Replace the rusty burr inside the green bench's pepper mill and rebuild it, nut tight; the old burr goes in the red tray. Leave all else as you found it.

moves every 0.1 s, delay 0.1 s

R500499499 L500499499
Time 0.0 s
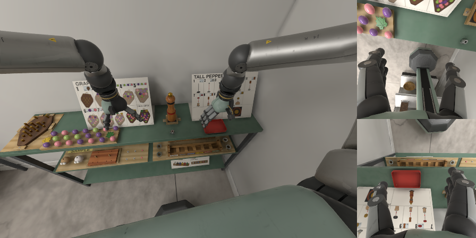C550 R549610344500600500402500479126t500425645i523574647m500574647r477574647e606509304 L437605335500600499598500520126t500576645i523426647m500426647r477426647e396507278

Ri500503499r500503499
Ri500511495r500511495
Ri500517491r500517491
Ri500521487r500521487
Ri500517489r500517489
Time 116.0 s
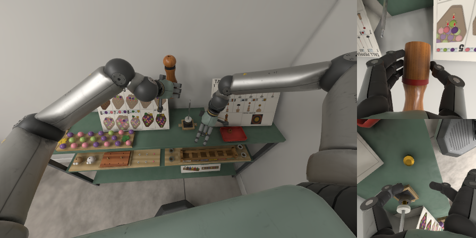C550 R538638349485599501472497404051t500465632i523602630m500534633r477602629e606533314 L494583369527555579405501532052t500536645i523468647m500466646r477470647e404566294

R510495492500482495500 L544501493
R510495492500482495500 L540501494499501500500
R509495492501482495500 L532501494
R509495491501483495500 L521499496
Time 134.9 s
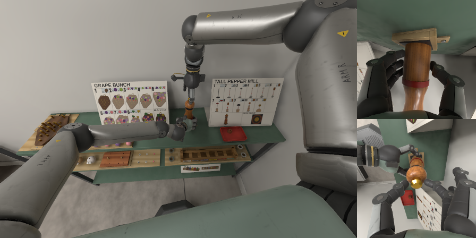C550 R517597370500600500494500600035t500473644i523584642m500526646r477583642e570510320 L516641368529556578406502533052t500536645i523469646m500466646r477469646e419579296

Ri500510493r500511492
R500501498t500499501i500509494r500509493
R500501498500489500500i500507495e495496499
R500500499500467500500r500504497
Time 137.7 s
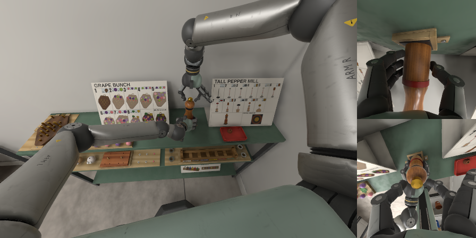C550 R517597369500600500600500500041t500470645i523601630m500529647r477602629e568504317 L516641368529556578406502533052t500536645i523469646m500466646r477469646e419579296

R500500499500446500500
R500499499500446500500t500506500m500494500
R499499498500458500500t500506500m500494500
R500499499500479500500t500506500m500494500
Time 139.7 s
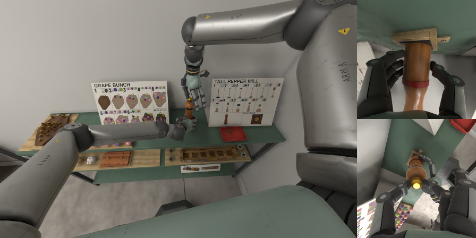C550 R517597369500600500549500413019t500481644i523582643m500518646r477583643e569509319 L516641367529556578406502533052t500536645i523469646m500466646r477469646e419579296

R500498499501554500500i500498501r500498501e497502502
R500498498500553500500e497501501
R499498499500553500500e497501501
R499498499501554500500e497501501
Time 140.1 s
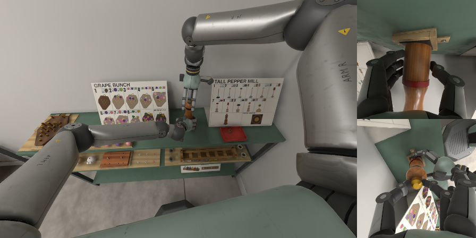C550 R517597369500600500471500404019t500481645i523578645m500517646r477580645e570509319 L516641367529556578406502533052t500536645i523469646m500466646r477469646e419579296

R499498499501553500500e498502501
R500498498500554500500e497500500
R500498499500554500500e497501501
R499498499501554499500e496500501
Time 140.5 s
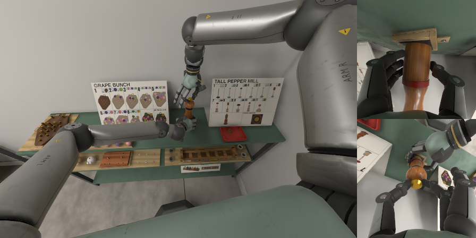C550 R517597369500600500411499454019t500480645i523578645m500517646r477580645e570509319 L516641367529556578406502533052t500536645i523469646m500466646r477469646e419579296

R499498499501554500500e497502502
R500498498500554500500e497500500
R500498498500554500500
R499498499500554500500e496500501
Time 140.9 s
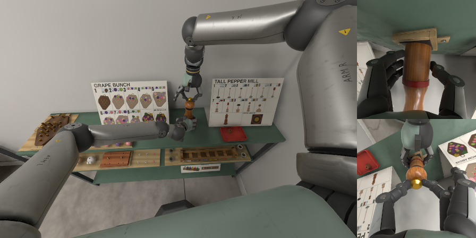C550 R517597369500600500405500533019t500480645i523578645m500517646r477580645e570509319 L516641367529556578406502533052t500536645i523469646m500466646r477469646e419579296

R500498499500555500500
R500498498501553499500t500507498m500491497e496499500
R500498498501553499500t500499500m500499500e496500500
R499498498500541500500m500501500
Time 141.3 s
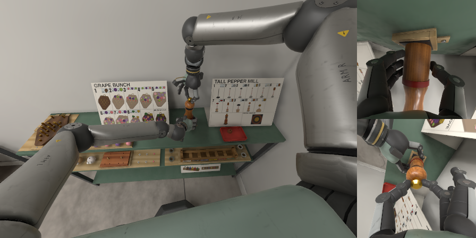C550 R517597369500600500458500591019t500480645i523578645m500517646r477580645e570509319 L516641367529556578406502533052t500536645i523469646m500466646r477469646e419579296

R499499499500521500500t500499500
Rt500499500
R500499499500500500500t500499500m500500499
Rt500495500i500502499m500505500r500501499
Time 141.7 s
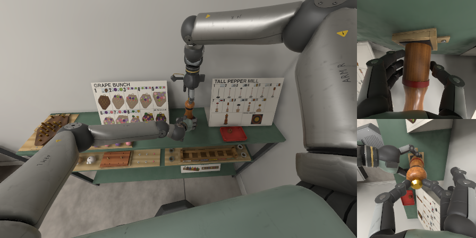C550 R516597369500600500495500600023t500478645i523578645m500519647r477580645e570510320 L516641367529556578406502533052t500536645i523469646m500466646r477469646e419579296

Rt500491500i500512493m500510500r500512493
Rt500492500i500517491r500514492
R500500499t500495500i500516490m500505500r500513491
Ri500513491r500510492
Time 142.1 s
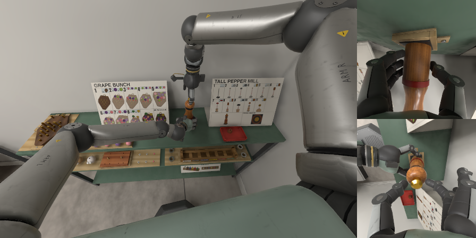C550 R516597369500600500494500600039t500471645i523592638m500528647r477592638e570510320 L516641368529556578406502533052t500536645i523469646m500466646r477469646e419579296

R500500499500486500500i500505496r500505496
R500499499500465500500e495492497
R500499498500451500500i500504496
R500499498500447500500i500504496r500504497
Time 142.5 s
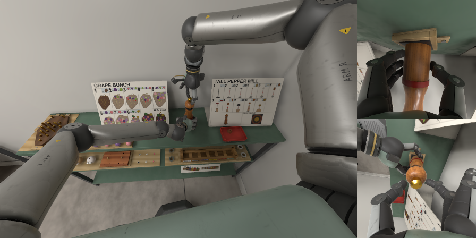C550 R517597369500600500461500592040t500470645i523599633m500528647r477597634e570509319 L516641367529556578406502533052t500536645i523469646m500466646r477469646e419579296

R500499499500447500500r500504496e491489495
R500499499499446500500i500502498r500504496e493494498
R500499499499446500500
R500500499500447500500e497503502
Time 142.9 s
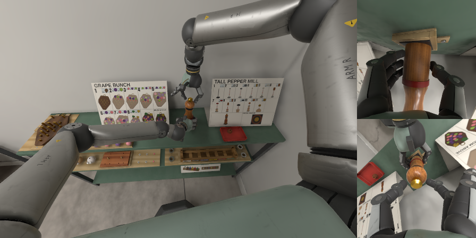C550 R517597369500600500407500536040t500470645i523598633m500528647r477601630e568505317 L517641368529556578406502533052t500536645i523469646m500466646r477469646e419580296

R500500499500446500500i500505496e498504502
R500500499500447500500
R500499499500446500500e496500501
R499499499500445500500
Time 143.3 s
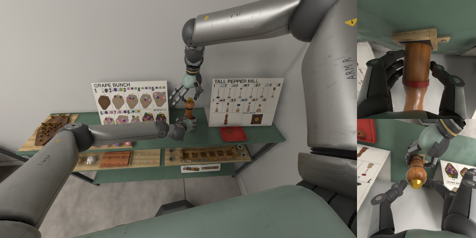C550 R517597369500600500409500458040t500470645i523600631m500528647r477602629e568504317 L516641368529556578406502533052t500536645i523469646m500466646r477469646e419579296

R500499500500446500500i500502498e497503502
R500499499500447500500
R500500499499446500500e498504502
R500499499500446500500i500503498e497504503
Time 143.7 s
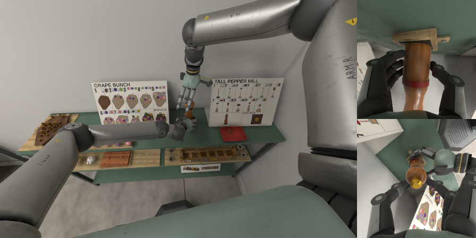C550 R517597369500600500468500405040t500470645i523601631m500528647r477602629e568504317 L516641368529556578406502533052t500536645i523469646m500466646r477469646e419579296

R500499499500446500500e497502502 L499503498
R500499499500446500500i500502498e497502502
R499500499500446500500
R500500499500447500500e497502502
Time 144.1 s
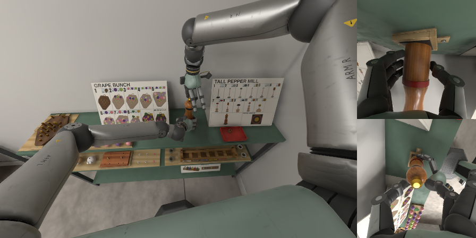C550 R517597370500600500546500411040t500470645i523603629m500528647r477602629e568504317 L516641367529556578406502533052t500536645i523469646m500466646r477469646e419579296

R500499498500446500500e498504503
R500499499500447500500e498502501
R500499499500446500500e496501501
R499499499500445500500t500501500
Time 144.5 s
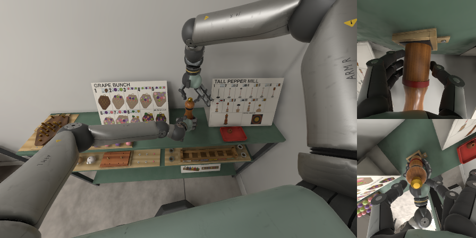C550 R517597369500600500596500471040t500470645i523603629m500528647r477602629e568504317 L516641367528556578406502533052t500536645i523469646m500466646r477469646e419579296

R499500499500446500500t500504500m500496500e497502502
R500499498500447500500t500505500m500495500
R501499499499446500500t500505500m500495500
R500499499500447500500t500505500m500495500
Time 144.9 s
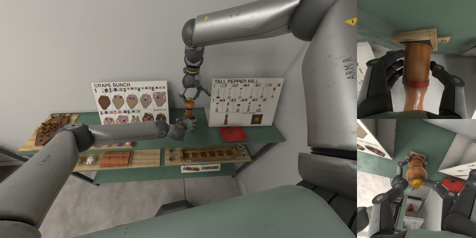C550 R517597369500600500587500550034t500473645i523603629m500525647r477602629e567504317 L516641367528556578406502533052t500536645i523469646m500466646r477469646e419579296

R499499499500461500500t500505500m500495500
R500499499500481500500t500505500m500495500
Rt500505500m500495500
Rt500505500m500495500
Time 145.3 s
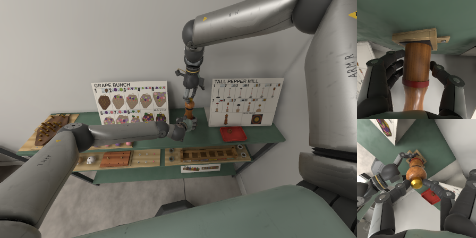C550 R517597370500600500555500583023t500479645i523603629m500520647r477602629e565500315 L516641368529556578406502533052t500536645i523469646m500466646r477469646e419579296

Rt500502499i500499501m500496499
R500500499500514500500t500507497i500496504m500489496r500497503
R500500499500536500500t500511495i500494505m500482492r500494505
R500499499500550500500t500513495i500494505m500481492r500494505
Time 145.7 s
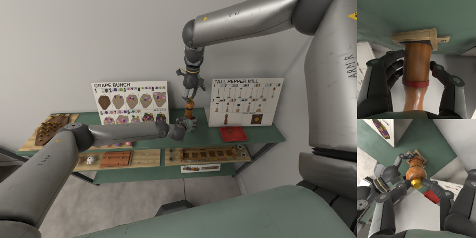C550 R517597370500600500568500574020t500480645i523601630m500518647r477601630e566501315 L516641368529556578406502533052t500536645i523469646m500466646r477469646e419579296

R499499499500554500500i500494505m500481492r500494505
R499499498501553500500i500494505r500494505
R499498498501553500500i500494505r500493505
R500498499500553500500i500494504r500493505
